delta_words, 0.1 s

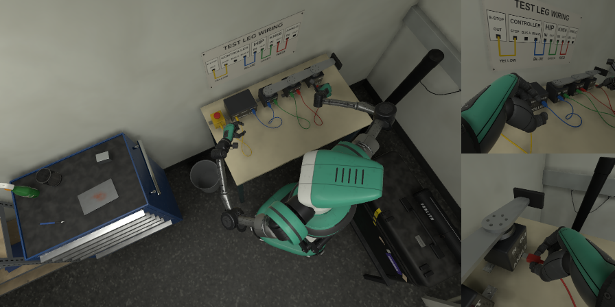R 434 1550 921, -20 83 52, 89 -7 46, 3, tips 16 35 124, 16 61 126, 7 45 63, -10 43 56, -22 42 51. L -21 1417 612, 67 64 37, 22 31 -93, 13, tips 15 -27 124, 15 -67 125, 6 -43 74, -10 -40 66, -22 -39 60. Base. Camera 1620, -6 95 32, 100 6 0

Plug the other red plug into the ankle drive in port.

R right 4 down 13 away 13 cw 2 close 3t502516494i503483494m500500500r500500500l501499501 L right 0 close 1t499500500i500500500m500500500r500500500l500500500 B500500500
